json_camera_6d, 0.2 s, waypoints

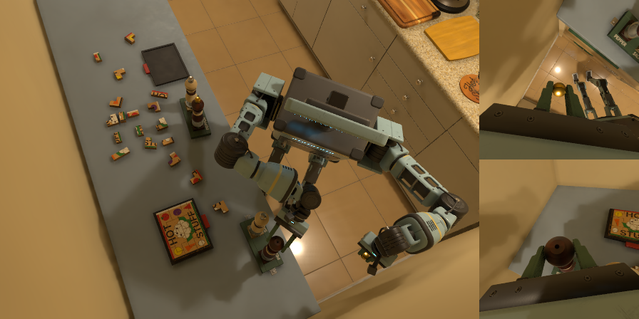R 130 296 1303, -52 82 26, -81 -56 17, 52. L 433 331 1277, -10 43 90, -70 -67 25, 24. Base. Camera 1514, 10 -43 -90
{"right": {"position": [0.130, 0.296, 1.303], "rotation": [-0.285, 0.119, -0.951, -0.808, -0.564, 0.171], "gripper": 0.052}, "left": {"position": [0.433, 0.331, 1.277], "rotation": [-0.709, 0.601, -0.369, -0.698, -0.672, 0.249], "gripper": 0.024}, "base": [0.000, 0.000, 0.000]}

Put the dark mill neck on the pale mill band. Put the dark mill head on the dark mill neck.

{"right": {"position": [0.128, 0.304, 1.319], "rotation": [-0.285, 0.120, -0.951, -0.808, -0.564, 0.171], "gripper": 0.047}, "left": {"position": [0.433, 0.331, 1.277], "rotation": [-0.709, 0.601, -0.369, -0.698, -0.672, 0.249], "gripper": 0.012}, "base": [0.000, 0.000, 0.000]}
